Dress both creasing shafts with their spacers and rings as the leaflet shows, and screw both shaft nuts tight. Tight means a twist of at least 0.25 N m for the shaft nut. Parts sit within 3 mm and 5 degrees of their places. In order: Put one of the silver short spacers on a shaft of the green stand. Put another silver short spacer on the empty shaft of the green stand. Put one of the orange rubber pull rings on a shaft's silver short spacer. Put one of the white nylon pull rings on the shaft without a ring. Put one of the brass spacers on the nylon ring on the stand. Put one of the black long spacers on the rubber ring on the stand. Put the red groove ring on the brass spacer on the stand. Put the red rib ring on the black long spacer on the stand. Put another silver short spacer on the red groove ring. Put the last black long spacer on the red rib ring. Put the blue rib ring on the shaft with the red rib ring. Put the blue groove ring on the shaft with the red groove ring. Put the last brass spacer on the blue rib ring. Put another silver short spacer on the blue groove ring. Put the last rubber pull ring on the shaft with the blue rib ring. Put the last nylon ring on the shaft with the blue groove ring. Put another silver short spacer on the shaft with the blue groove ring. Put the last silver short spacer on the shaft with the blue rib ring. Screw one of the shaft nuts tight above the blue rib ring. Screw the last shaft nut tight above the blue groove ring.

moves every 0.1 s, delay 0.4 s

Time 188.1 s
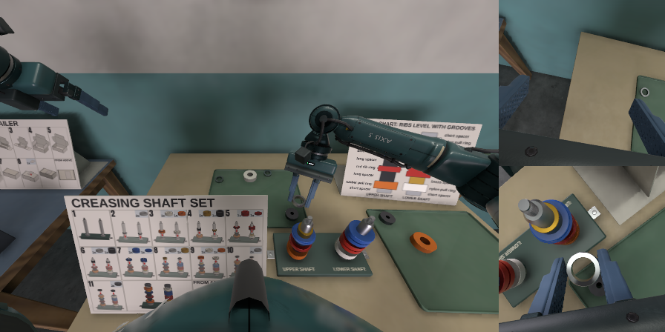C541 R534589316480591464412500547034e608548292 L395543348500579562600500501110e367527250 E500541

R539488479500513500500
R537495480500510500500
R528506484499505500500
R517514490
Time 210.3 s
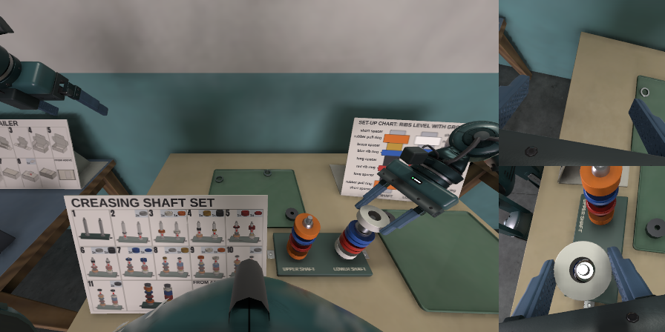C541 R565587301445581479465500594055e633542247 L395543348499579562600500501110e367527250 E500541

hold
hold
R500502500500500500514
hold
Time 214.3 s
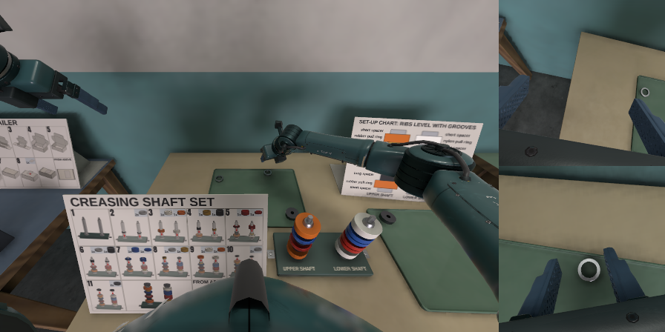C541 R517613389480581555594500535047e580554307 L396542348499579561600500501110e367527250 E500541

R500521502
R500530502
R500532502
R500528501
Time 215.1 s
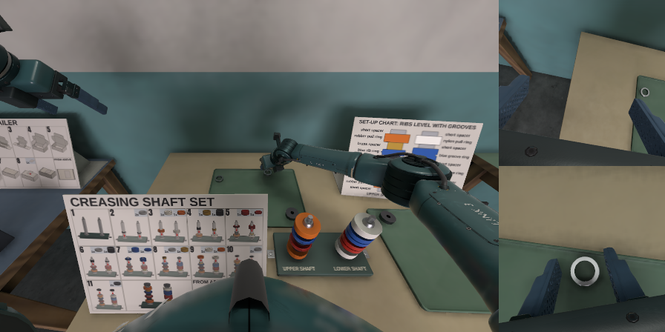C541 R517627390480581555594500535047e576561306 L395542348499579561600500501110e367527250 E500541

hold
hold
R500500500500500501476
hold
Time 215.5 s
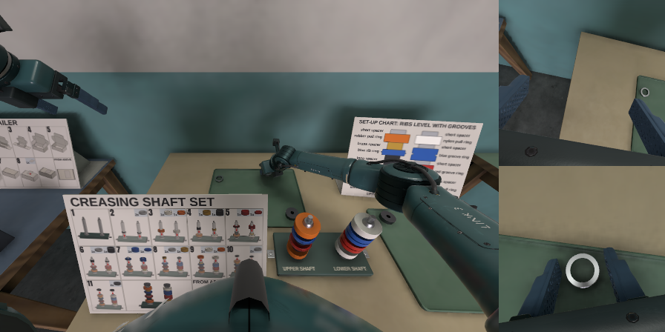C541 R517631390480581555594500535047e575563306 L395542348499579562600500501110e367527251 E500541

hold
hold
R500495500
R500487500
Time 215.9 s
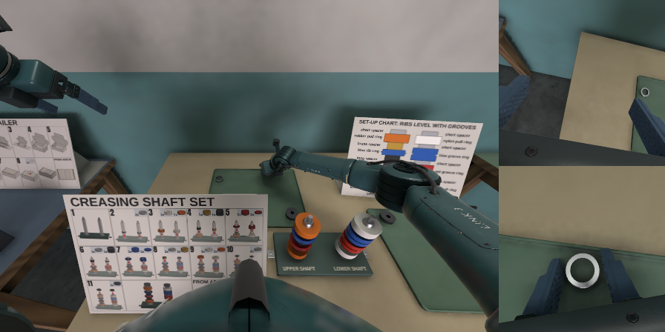C541 R517631390479581555594501535035e575563306 L395542348499579562600500501110e367527251 E500541

R500477500e506485502
R501470499
R501469499
R500472499
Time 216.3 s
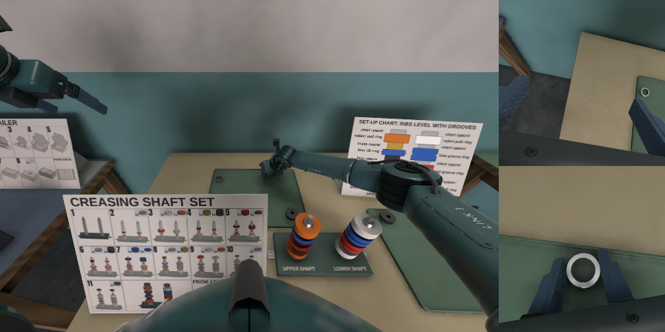C541 R517629390479581555594500535034e576562306 L395542348499579562600500501110e367527250 E500541

R500479499
hold
R500498500
hold
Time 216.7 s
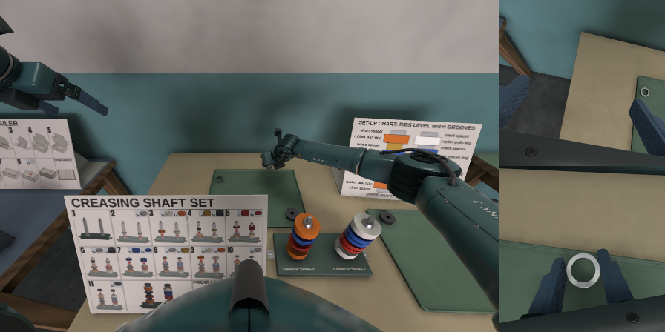C541 R517617390479581555594500535034e580556307 L395543348499579562600500501110e367527250 E500541

hold
R499487491500494500500
R498474481500489500500
R500465471499485499500
R501465464498483499500
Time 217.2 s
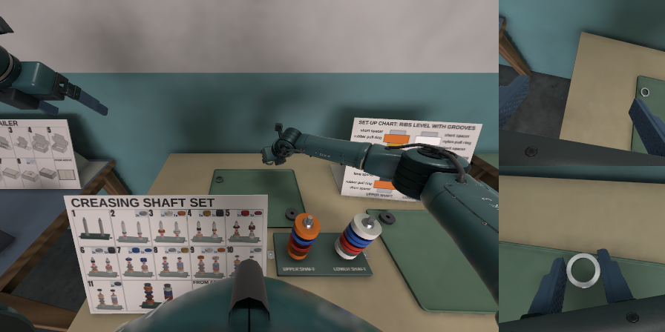C541 R517615389479581555594500535034e581554307 L395543348499579562600500501110e367527250 E500541

R504467461498481499500
R507471460498481499500
R510474460498481499500e530484481
R511477461499481500500
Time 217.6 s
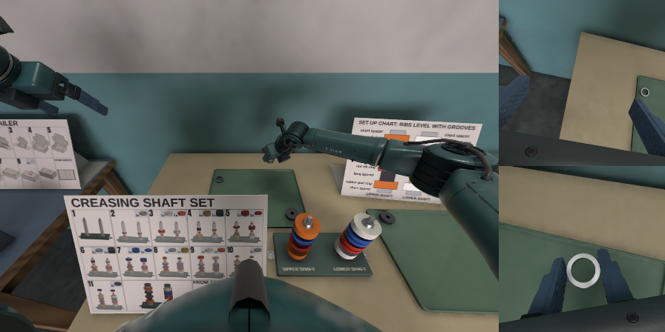C541 R517603380471581550586500551034e592548303 L395543348500579562600500501110e367527250 E500541

R514481462499481500500
R517484462499481499500
R519486462499481499500
R521487462499481500500
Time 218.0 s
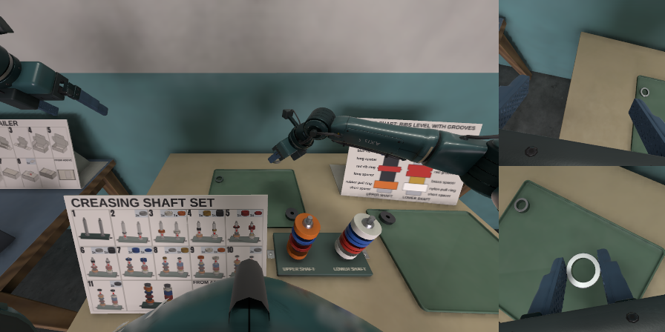C541 R521591363459582539569499573034e605542295 L395543348500579562600500501110e367527250 E500541

R523489462499481500500
R524491462499480500500
R525492462499480500500
R527492462499481501500
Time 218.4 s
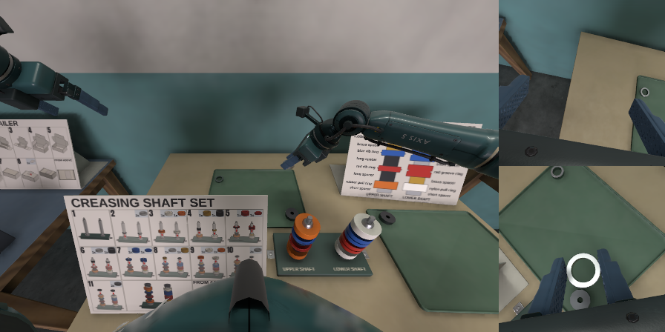C541 R528584346451583526546499589034e616541284 L395543348500579562600500501110e367527250 E500541

R528493463500481501500
R529493463500481501500
R531493462499481502500
R533493463499481502500
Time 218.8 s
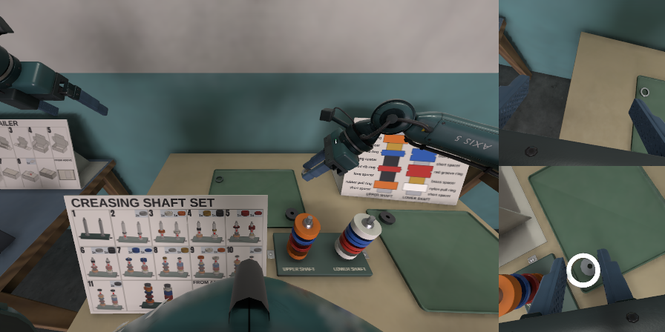C541 R539580330446583511519499598034e625541271 L395543348500579562600500501110e367527250 E500541

R533495464499481501500
R531498468499482501500
R525507476499485501500
R516514485499489500500
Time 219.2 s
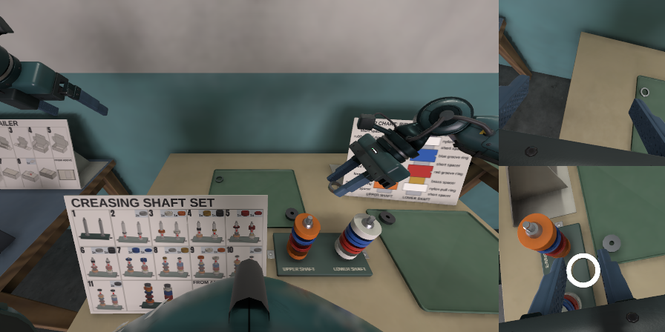C541 R552577314443582496492499600034e631541256 L395543348500579562600500501110e367527250 E500541

R508511493499493500500
hold
hold
R500500500
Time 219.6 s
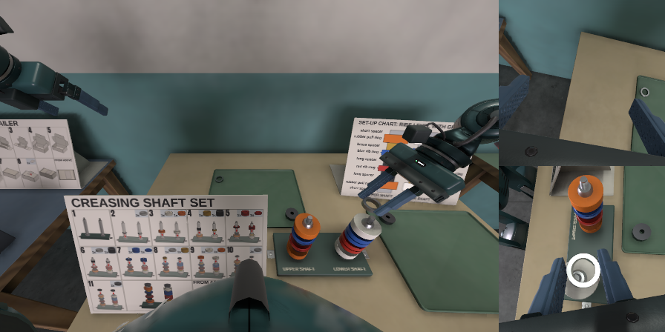C541 R564578303444581482468500595034e633541248 L395543348500579562600500501110e367527250 E500541

R500501500
R499506499
R499512498
R499515498501500500500
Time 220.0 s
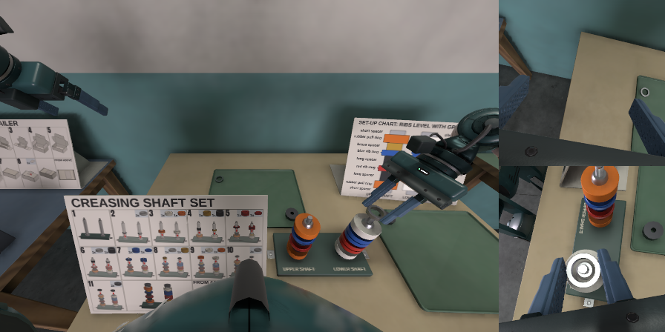C541 R565580302445581479464500593034e633541248 L395543348499579562600500501110e367527250 E500541

R500516498
R500514499
R500512500
hold
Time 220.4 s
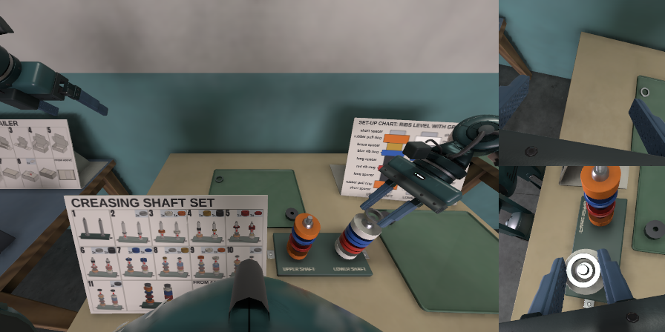C541 R565584301445581479464500593034e633541247 L395543348499579562600500501110e367527250 E500541

R500502500
hold
hold
R500502500500500499515
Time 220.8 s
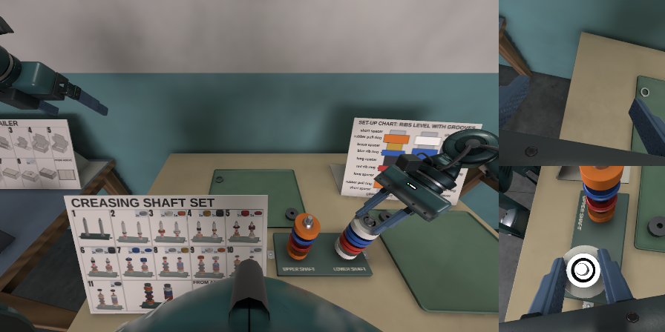C541 R565589301445581479464499593034e633542247 L396543348499579562600500501110e367527250 E500541

R500502500500500499514
R500501500
hold
R502493499
R503479501
R497470506500502501500
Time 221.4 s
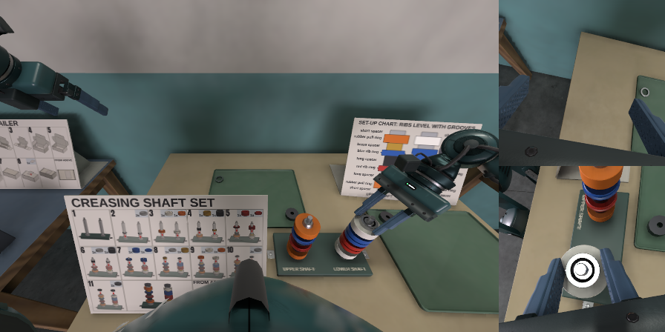C541 R565589301445581480464500593048e633542247 L396543348500579561600500501110e367527250 E500541

R486470514499504503500
R479477518498505505500e496497522
R477486519498504506500e496498521
R482494514499503505500e497500515
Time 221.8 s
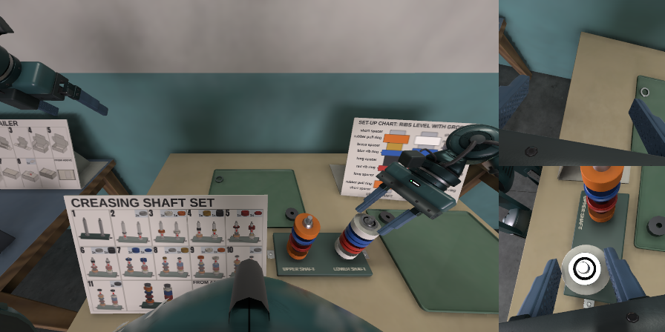C541 R565583301445581480465500594048e633541248 L395543348499579562600500501110e367527250 E500541

Re499500507
hold
R500500500
hold
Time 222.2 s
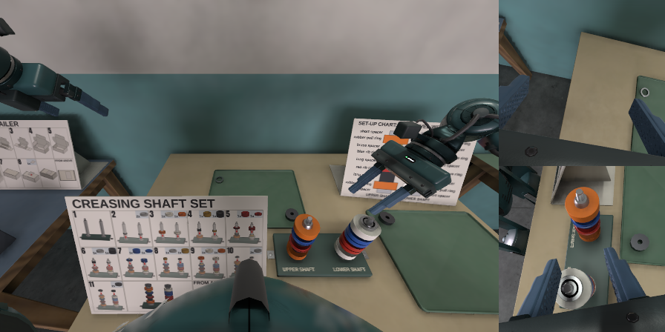C541 R557575308439577481471500596048e631541256 L395543348499579562600500501110e367528250 E500541

B500502500
B500508500
B500517500
B500524501
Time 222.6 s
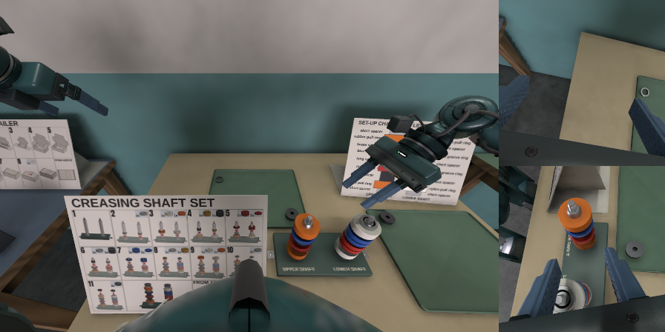C541 R556575309438576482472500596048e631540256 L395543348499579562600500501110e367527250 E500541

B500528501
B500528501
B500525500
B500518500
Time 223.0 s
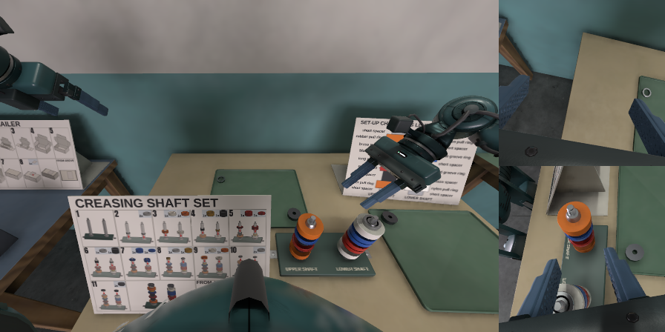C541 R556575309437576482472499596048e629540257 L395543348499579562600500501110e365527250 E500541

B500510500
hold
hold
hold
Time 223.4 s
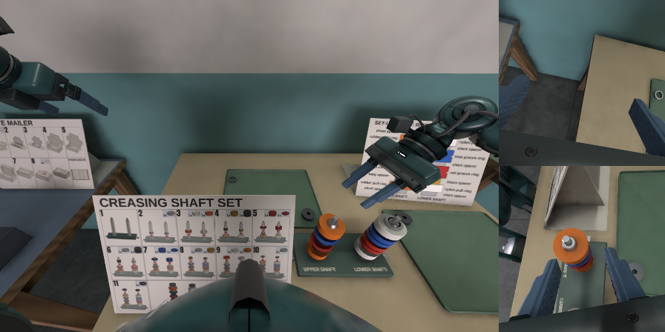C541 R556575309438576482472500596048e630541256 L396543348500579562600500501110e367527250 E500541

hold
hold
hold
R498500502
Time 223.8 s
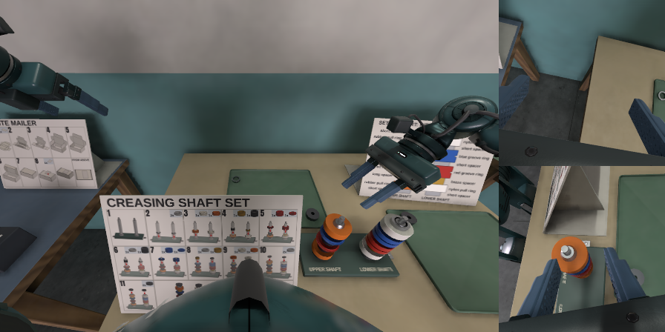C541 R556575309438576482471500596048e631540256 L395543348499579562600500501110e367527250 E500541

R489500509500501500500
R478502518500503500500
R469506526500504500500
R465510530500503500500
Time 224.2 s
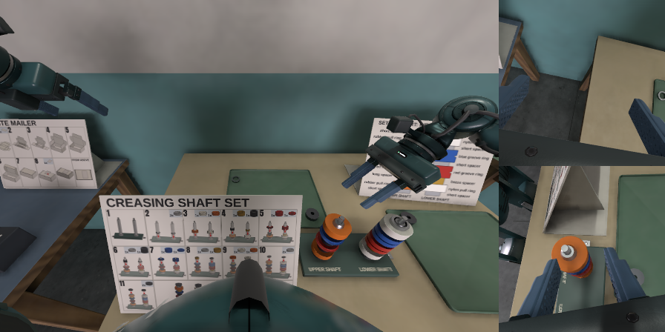C541 R556575309438576482472500596048e631541257 L395543348499579562600500501110e367527250 E500541

R463513532500503500500
R462514533500503501500
R462515533500503501500
R463515532500504500500e473502534
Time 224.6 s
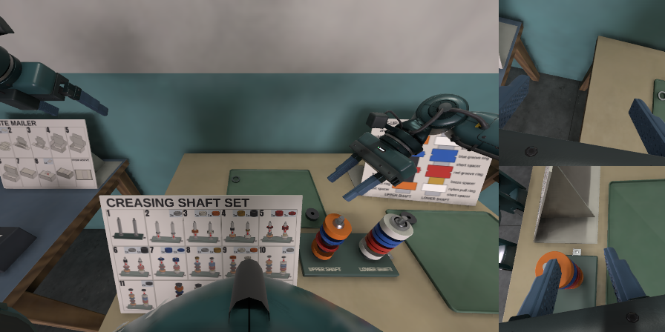C541 R545576318437576484475500597048e625542270 L395543348499579562600500501110e367527250 E500541

R463514533501505500500
R463514535501506500500
R464515535501508500500
R464514536501510499500
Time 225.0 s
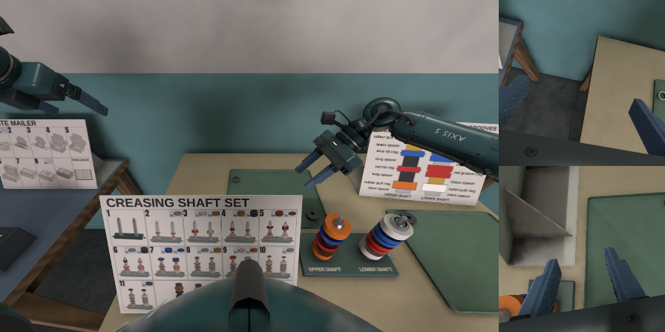C541 R529582332436575486479501598048e614545286 L395543348499579562600500501110e367527250 E500541

R465513537501513498500
R466514538501515497500
R467516538501516497500
R468518538500516497500
